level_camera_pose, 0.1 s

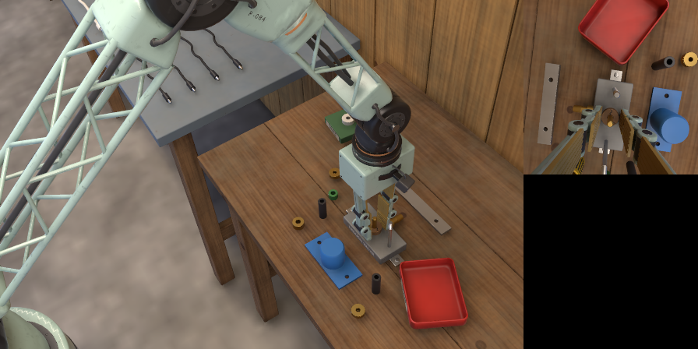R 109 1092 760, 0 100 0, -86 0 -52, 36. Camera 1140, -9 76 64, 99 12 0
R527773440500600500414500448036

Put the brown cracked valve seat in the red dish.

R527773440500600500414500448023
